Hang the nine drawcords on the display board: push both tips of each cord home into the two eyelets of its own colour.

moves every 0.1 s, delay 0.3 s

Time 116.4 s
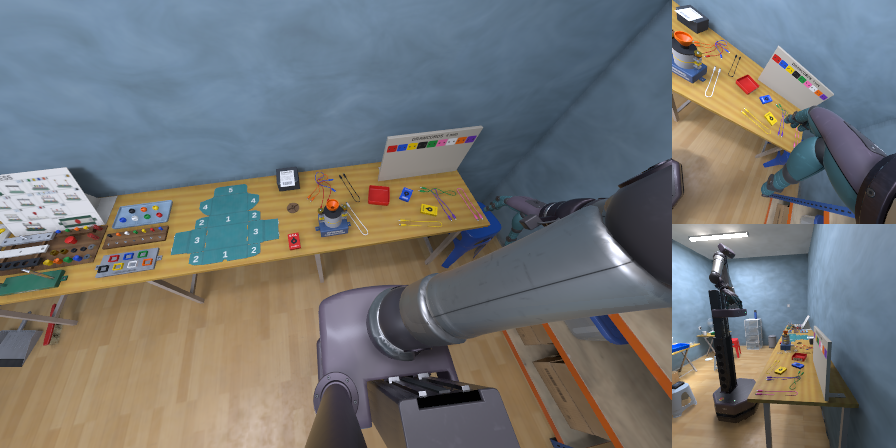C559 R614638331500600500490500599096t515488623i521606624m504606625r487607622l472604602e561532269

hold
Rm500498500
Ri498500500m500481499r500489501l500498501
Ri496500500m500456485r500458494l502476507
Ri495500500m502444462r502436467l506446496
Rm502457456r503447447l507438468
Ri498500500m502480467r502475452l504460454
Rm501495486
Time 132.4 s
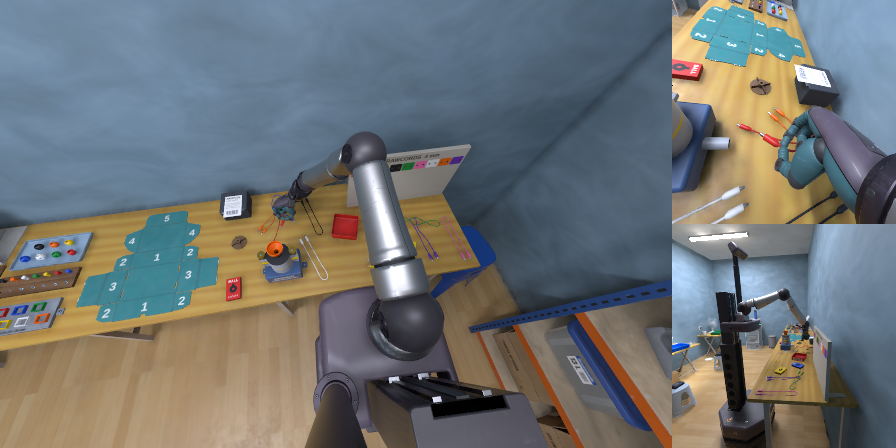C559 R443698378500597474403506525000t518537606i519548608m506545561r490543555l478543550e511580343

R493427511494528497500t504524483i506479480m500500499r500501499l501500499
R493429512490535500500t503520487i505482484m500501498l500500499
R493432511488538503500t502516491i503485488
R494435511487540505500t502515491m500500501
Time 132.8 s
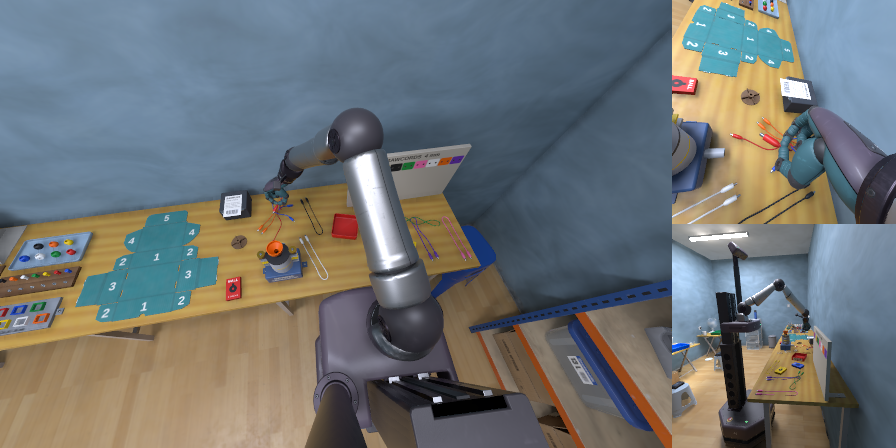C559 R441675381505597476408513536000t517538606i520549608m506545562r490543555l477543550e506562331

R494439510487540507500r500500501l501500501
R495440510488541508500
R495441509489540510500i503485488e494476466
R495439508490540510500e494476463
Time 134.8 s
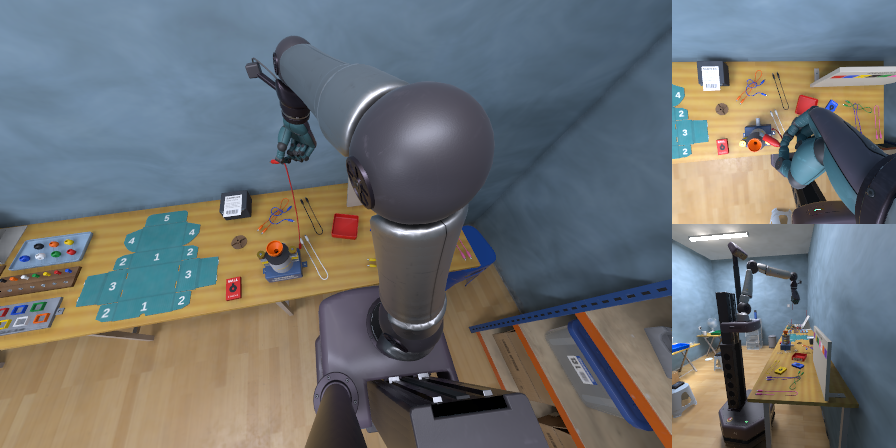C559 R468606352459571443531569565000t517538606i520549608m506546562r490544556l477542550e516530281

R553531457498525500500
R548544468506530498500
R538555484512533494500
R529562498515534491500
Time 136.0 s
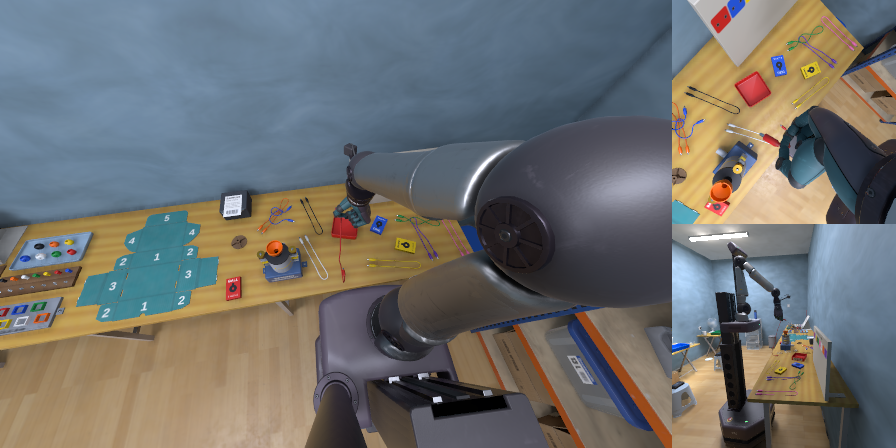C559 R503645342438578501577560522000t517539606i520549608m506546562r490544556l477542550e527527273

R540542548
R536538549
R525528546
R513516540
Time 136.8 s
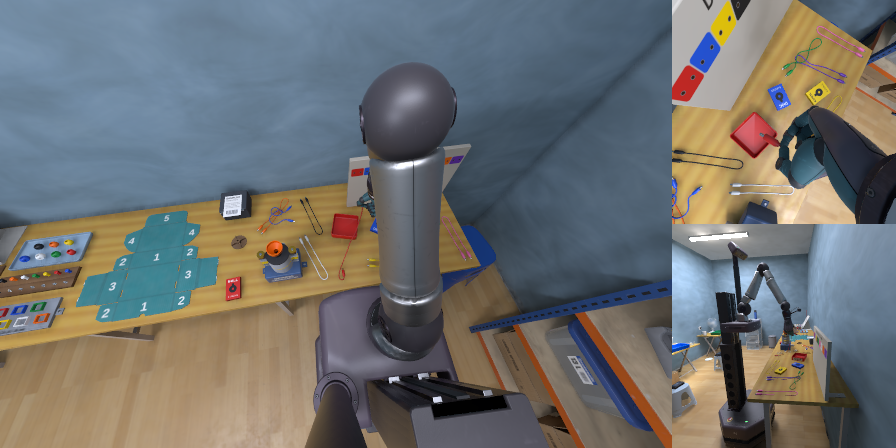C559 R522669371441580511580558513000t517539606i520549608m506546562r490544556l477542550e517540309

Rt503516489i504483486
Rt502515491i503485488m500500499r500500499
Rm500499501l501500501
Rm500499502r500500501
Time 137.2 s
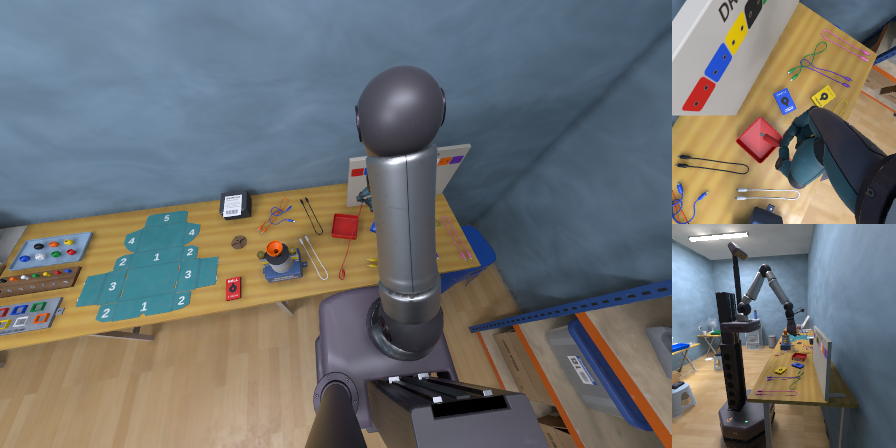C559 R521669374441580511580558513000t517538606i519549608m506546561r490544555l478543550e516541311

Rr500500501l501499501
Ri503485488
hold
hold
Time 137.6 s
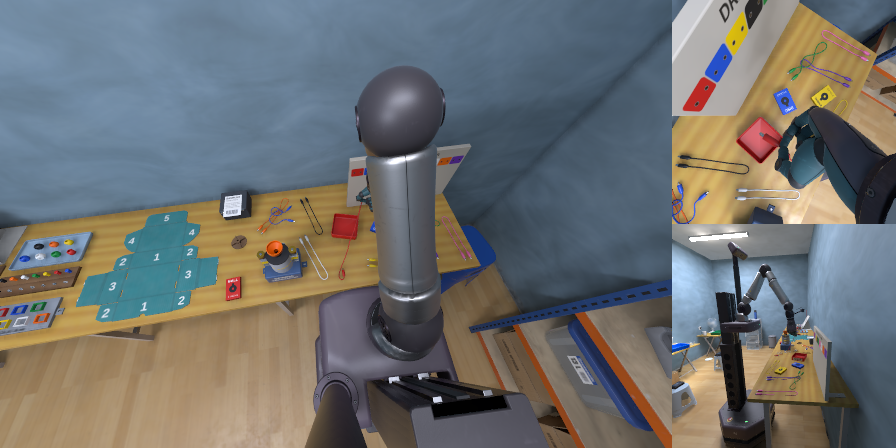C559 R521669374441580511580558513000t518537606i520549608m506545562r490544555l478543550e516541311

hold
hold
hold
hold
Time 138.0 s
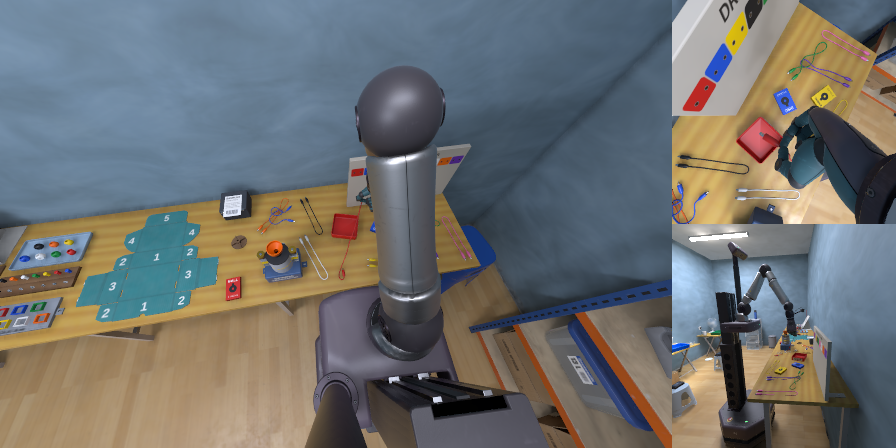C559 R521669374441580511580558513000t518537606i520549608m506545562r490544555l478542550e516541311

hold
hold
hold
hold
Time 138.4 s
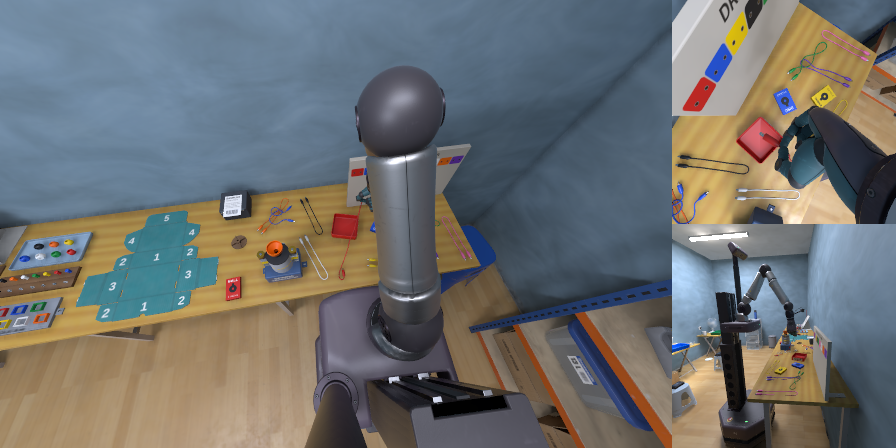C559 R521669374441580511580558513000t518537606i520549608m506545562r490544555l478542550e516541311

hold
R500500507504499501500
R499501514509498501500
R498502523515497502500
R497503528518496503500
R497503532519496503500
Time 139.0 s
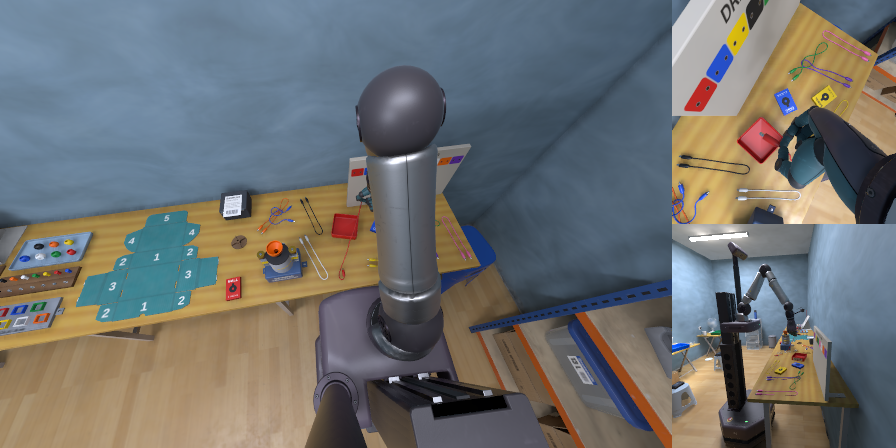C559 R521669376440579513580558516000t518537606i520549608m506545562r490544555l478542550e517541312

R497502535518496504500t502519488i504483485
R496500535513497503500t503522486i505480482
R496499533t504524483i506478479
R496498527
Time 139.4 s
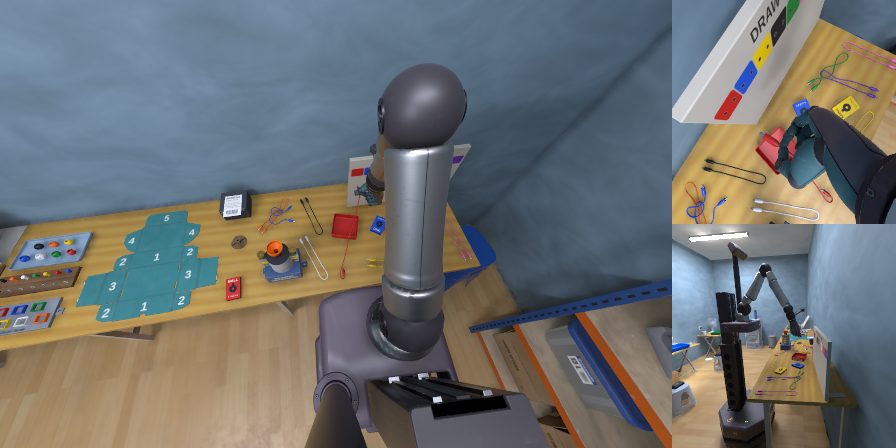C559 R520670386437574525577556530000t518537606i520549608m506545562r490544555l478542550e527543316

R497499519t503520487i505481484m500500499l500501499
R498499513501500500500t502516491i504485488
R499499509t502515491
R499500507m500500501l501500501
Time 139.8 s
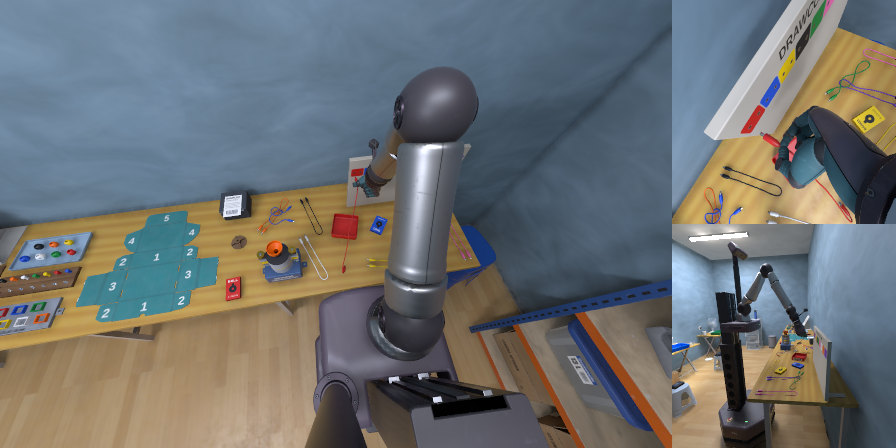C559 R518670396435571528576555535000t517538606i519549608m506545562r490544555l478542550e530546320

R499500507
R499499508500501500500
R499499508499502500500
R499498511499503500500t502519488i504483485l500499500
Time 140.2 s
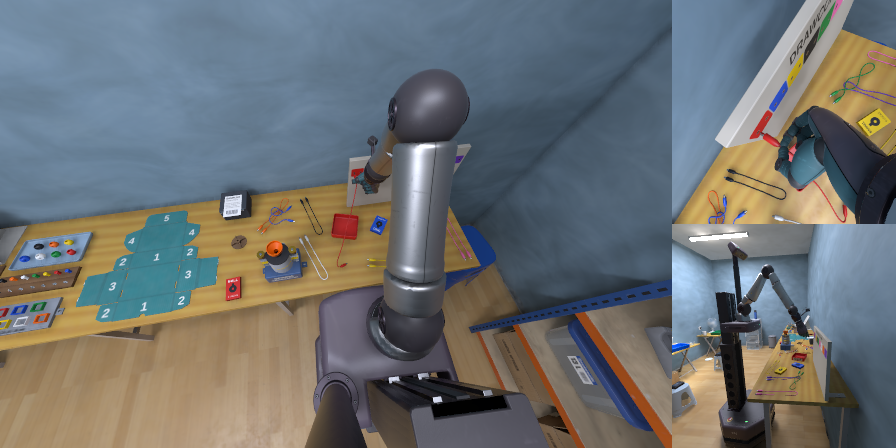C559 R518670399435571529576555535000t518537606i519549608m506545562r490544555l478543550e529547322

R499498512498503500500t503521486i505480482
R499497513498504499500t504524483i506478479
R499496514498504499500t504526480i506476476
R497496514t505528478i507475474
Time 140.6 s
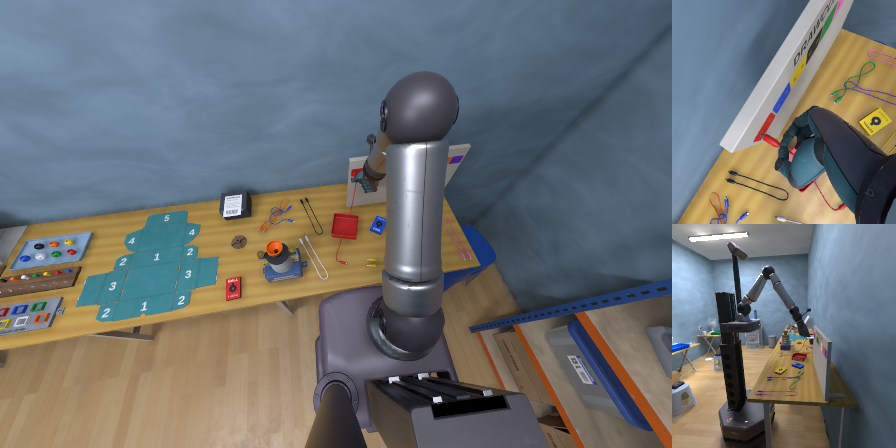C559 R517671401436571529576556533000t517537606i519549608m506545562r490544555l478542550e525548323

Rt505529476i507474472
R500498506501499500500t505529477i507474473
R501498503503498501500
R502499502
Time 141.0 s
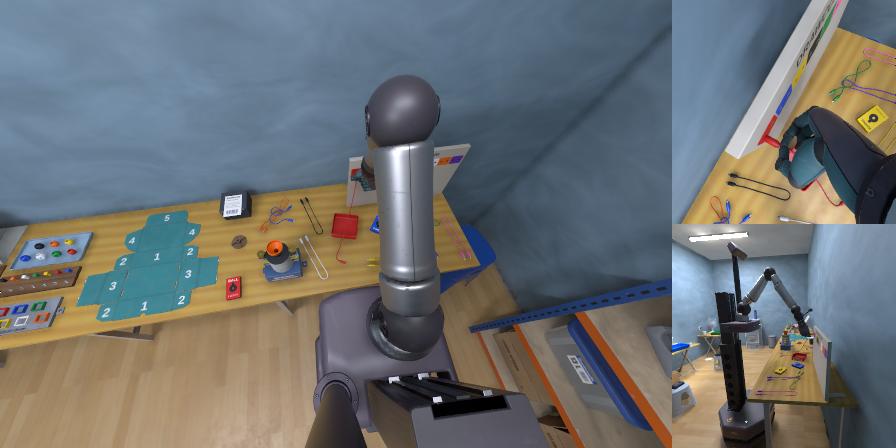C559 R517670403437572529578556529000t517538605i520549608m506545562r490544555l478542550e520549324

hold
R501499502501499500500
hold
hold
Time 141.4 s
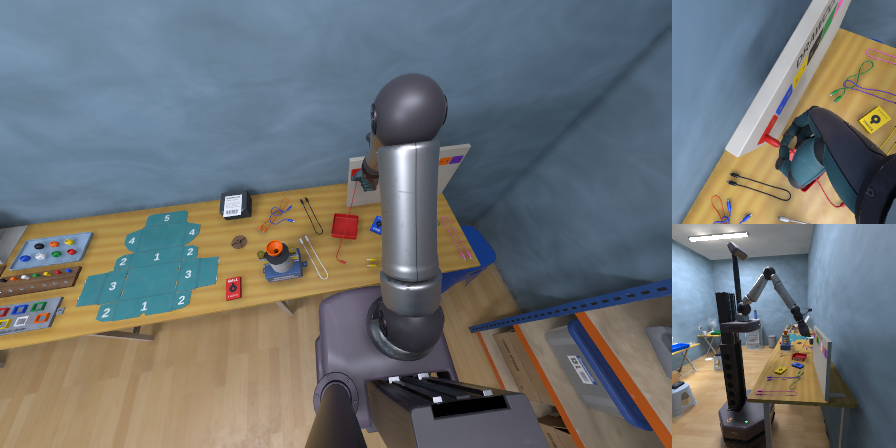C559 R517670402436571530577556531000t517539606i519549608m506545562r490544555l478542550e524548323

hold
hold
Rt505527478i507474474r500499500l500500501
R501499501t504520487i505483483m500500502r500499502
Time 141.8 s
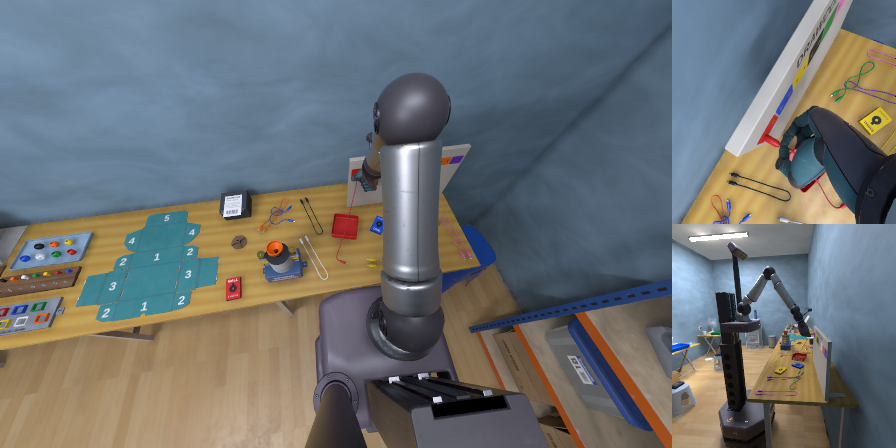C559 R517670402436571529577555532000t517539605i519549608m506545562r490544555l478542550e524548323

R501499500t501504497i500501495m500498507r500499504l501498505
R502498499t500492501i498514500m500497509r500498509l501499506
R505496498t500490502i498515500m500499509r500498505l501499504
R508492496499500500500t500488503i498515501r500499503l500500502
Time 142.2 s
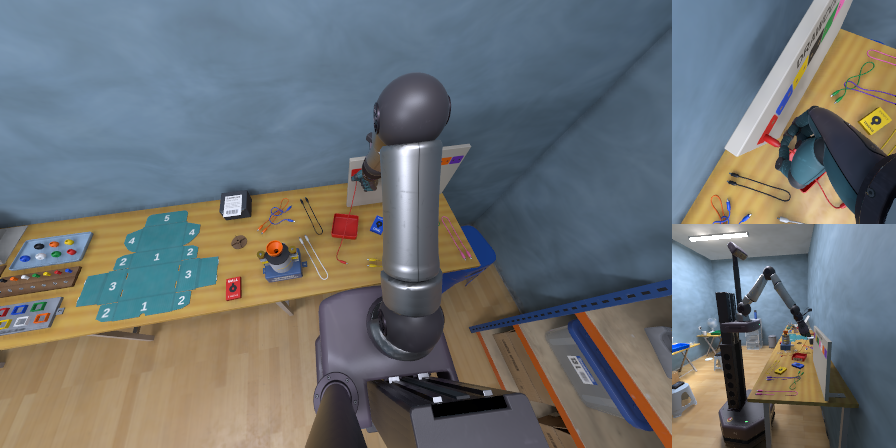C559 R517670402436571529577555532000t518539605i519551608m507545564r490543557l478541552e524548323

R511489491t500493501i499506501m500500502r500500502l500500502
R513486485499501500500t500499500i500501500m500500502
R516486473496503499500i500498500
R517487462493505497500r500500502l500500501
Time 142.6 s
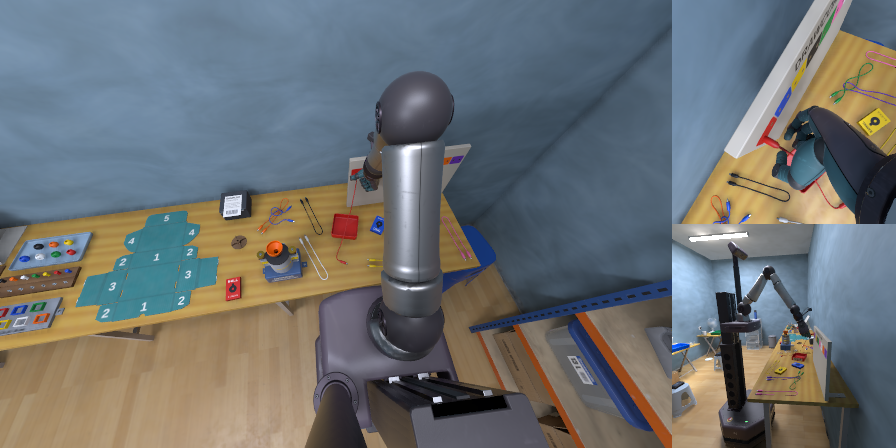C559 R519668401436572529577555532013t517528607i517567608m507543573r490541563l478540557e525547321

R517488453490506497500
R515490451489507497500i500499500r500499501
R513492457490506497500l501499501
R510494466492505498500
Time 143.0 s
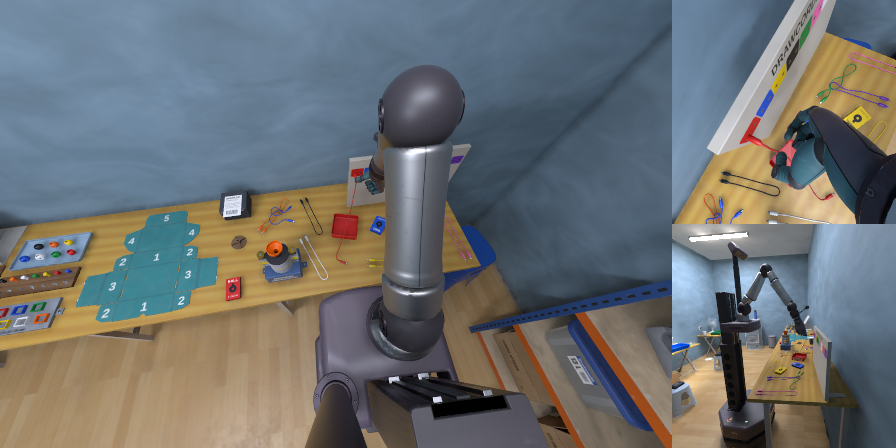C559 R524664391439574527579555525011t518529607i517565608m507543574r490541566l478540558e522542314

R507496477
R505497486497502500500
hold
hold
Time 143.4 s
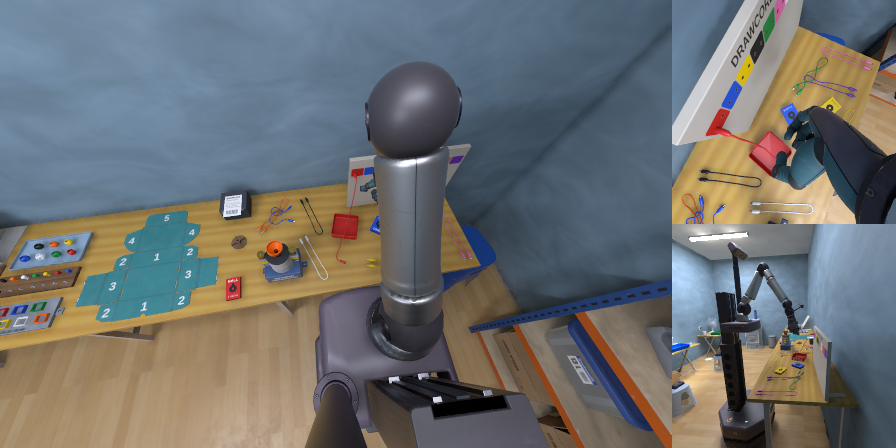C559 R527662379443578524582555515010t517529607i518565608m507543574r490540566l479539559e518538307

hold
hold
R497503496500492499500
R494506493501484497500
R491509489501474496500
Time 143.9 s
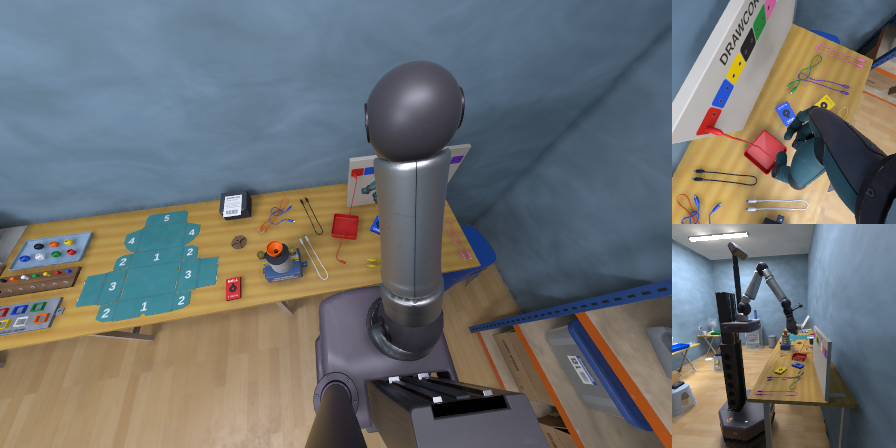C559 R528662377443579523582556514010t517529607i518565608m507543574r490540566l479539559e518538306

R490511487502467495500
R489512486502462495500
R489512487503459496500
R488512487504459496500
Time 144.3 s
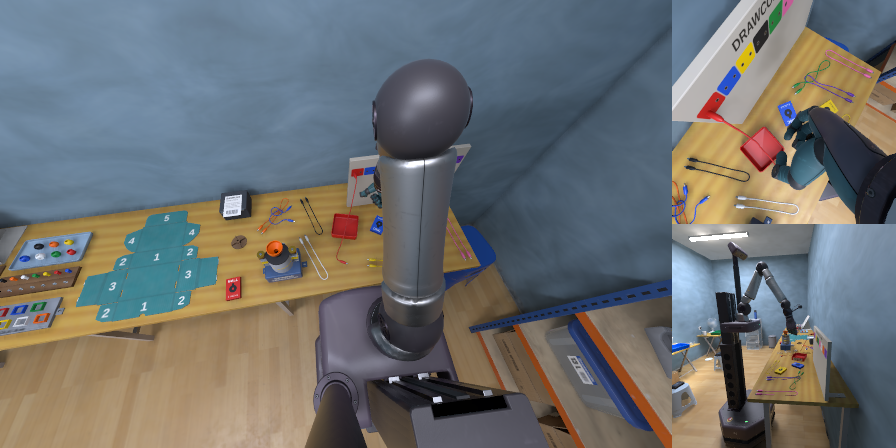C559 R525665374442581508577552537010t517529607i518565608m507543574r490540566l479539559e522538307

R488512487504459496500
R487512486505459497500
R487512486505459497500
R487512486506458498500
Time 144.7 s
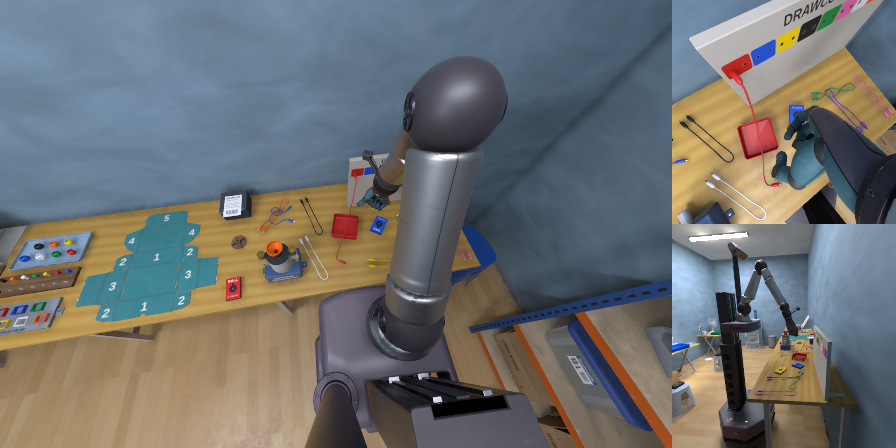C559 R522669370446583488559547565010t517529607i518565608m507543574r490540566l479539559e533538309

R487512487506458498500
R487512487506459499500
R487512487506459500500
R486512487506459501500
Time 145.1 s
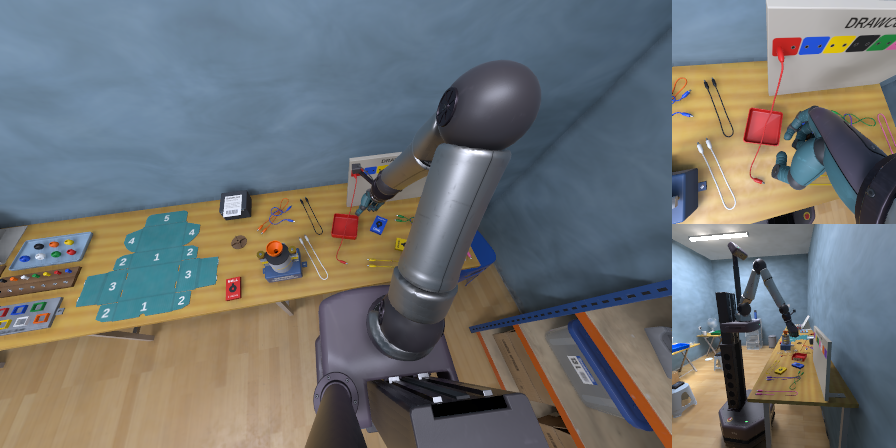C559 R518673365458586471525542587010t517529607i518565608m507543575r490540566l479539559e545541313

R486512486506459501500
R486512486506459502500
R486512486506459502500
R486512486505459503500
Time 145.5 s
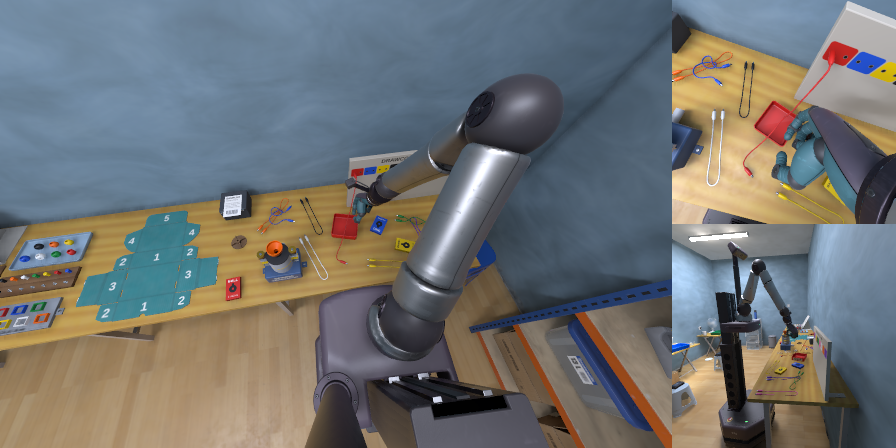C559 R513678360476589460479535591010t517529607i518565608m507543574r490540566l479539559e557547316

R486513486505459504500
R486513486504459504500
R486513486504459505500
R486513486504459505500
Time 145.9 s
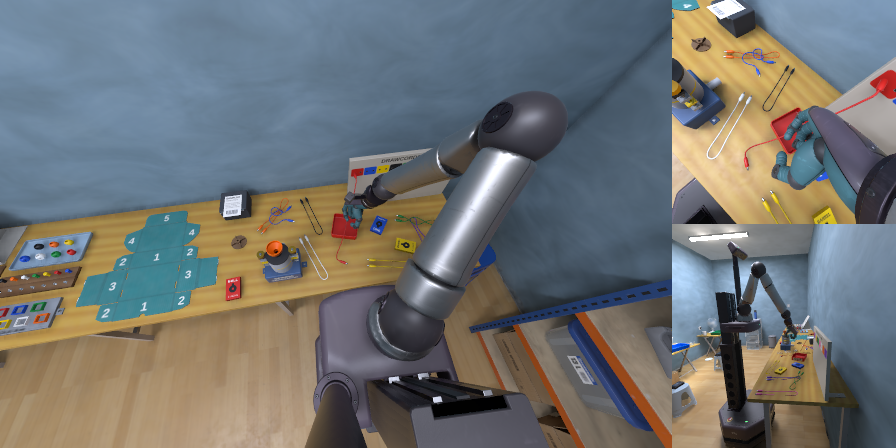C559 R510682356491590458444530577010t517529607i518565608m507543574r490540566l479539559e566555321

R486514486503459505500
R486514486502459506500
R486515487502459506500
R487516487501459506500
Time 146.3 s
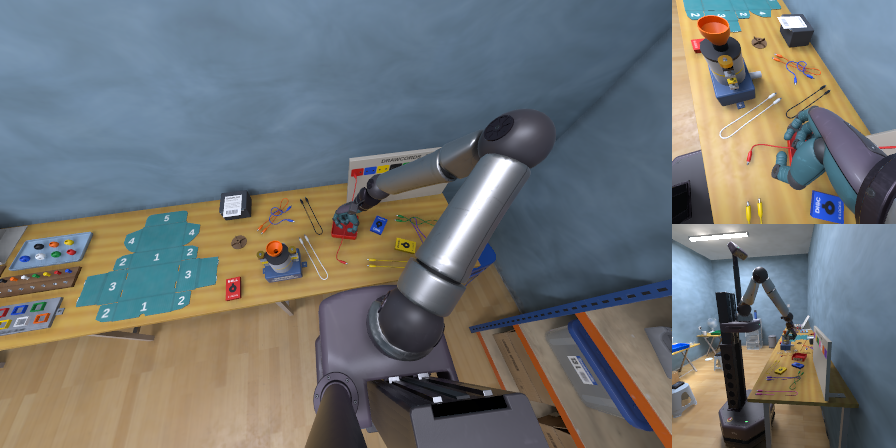C559 R505687352506592461412523541010t517529607i518565608m507543575r490540566l479539559e572565327

R487516487501459506500
R488517487500459506500
R488517488499459506500
R489518489498459506500
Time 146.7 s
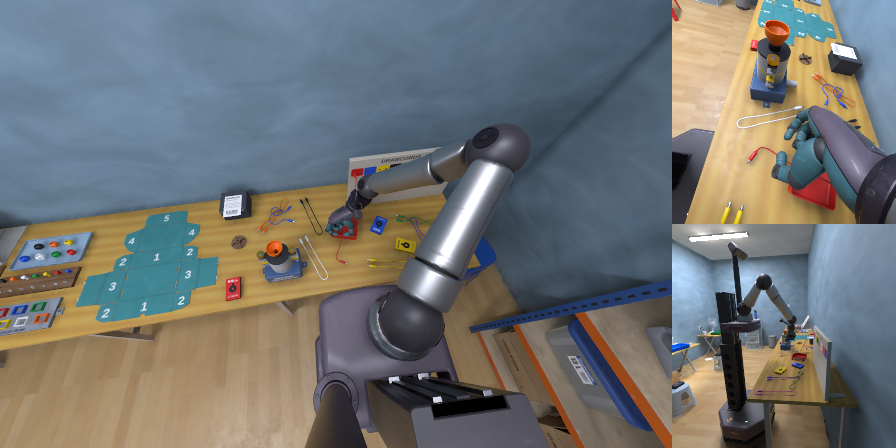C559 R502691349515593467402518504010t517529607i518565608m507543575r490540566l479539559e572576334

R489518489498459505500
R490519489498459505500
R491519490497459505500
R492520491496459504500
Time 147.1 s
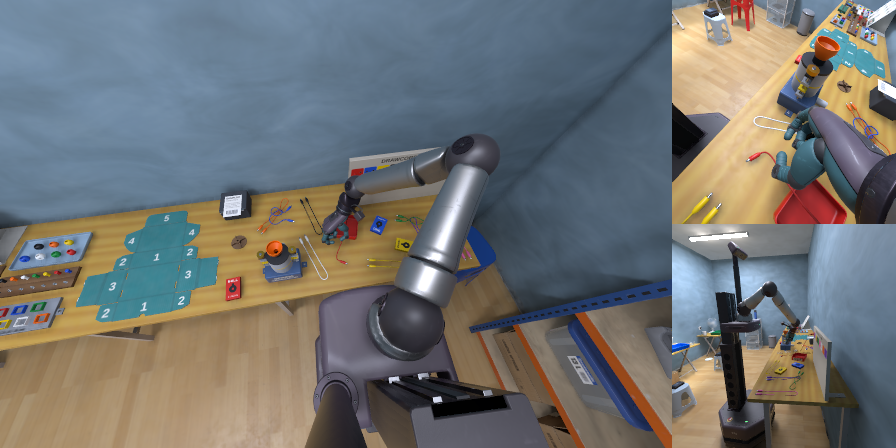C559 R499697345523594474409511460010t517529607i518565608m507543575r490540566l479539559e568587341

R493521492496460504500
R494523492496461503500
R495524493496464503500
R496525495497474502500
